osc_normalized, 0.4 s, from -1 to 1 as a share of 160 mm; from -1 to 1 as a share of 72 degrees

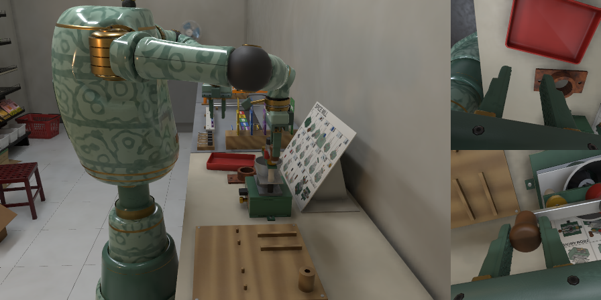R 430 -104 1052, 0 0 -100, 0 100 0, 30. L 277 325 1043, 1 0 -100, 99 -17 1, 34. Base. Camera 243 -1132 1431, 4 94 -34, 100 -4 0

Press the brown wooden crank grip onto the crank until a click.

[0.002, -0.004, 0.056, 0.000, 0.000, 0.000, 1.00, 0.000, 0.000, 0.000, 0.000, 0.000, 0.000, 0.38, 0.000, 0.000, 0.000]
